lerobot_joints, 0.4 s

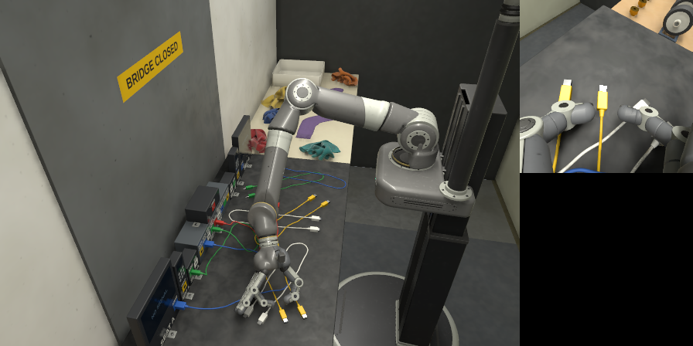R joints 0 71 44 100 9 27 -37, 402 483 33, -34 65 -68, 84 54 10, 27, tips 0 -26 158, 30 125 157, 0 24 160, -30 121 160. Torso joints 868. Camera 225 1206 1047, 24 -78 -58, -96 -27 -3
{"j1.pos": -0.4, "j2.pos": 71.3, "j3.pos": 43.6, "j4.pos": 100.3, "j5.pos": 9.1, "j6.pos": 26.6, "j7.pos": -36.9, "grip.pos": 18, "thumb_x.pos": 0.0, "thumb_y.pos": -26.4, "thumb_z.pos": 158.0, "index_x.pos": 30.3, "index_y.pos": 124.9, "index_z.pos": 156.9, "middle_x.pos": 0.0, "middle_y.pos": 24.2, "middle_z.pos": 160.0, "ring_x.pos": -30.3, "ring_y.pos": 121.1, "ring_z.pos": 160.1, "t1.pos": 867.8}

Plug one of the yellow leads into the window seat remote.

{"j1.pos": 0.0, "j2.pos": 72.9, "j3.pos": 43.1, "j4.pos": 99.9, "j5.pos": 8.8, "j6.pos": 25.4, "j7.pos": -37.7, "grip.pos": 13, "thumb_x.pos": 0.0, "thumb_y.pos": -24.5, "thumb_z.pos": 158.2, "index_x.pos": 30.3, "index_y.pos": 124.6, "index_z.pos": 156.0, "middle_x.pos": 0.0, "middle_y.pos": 22.9, "middle_z.pos": 160.5, "ring_x.pos": -30.3, "ring_y.pos": 125.3, "ring_z.pos": 157.0, "t1.pos": 867.8}
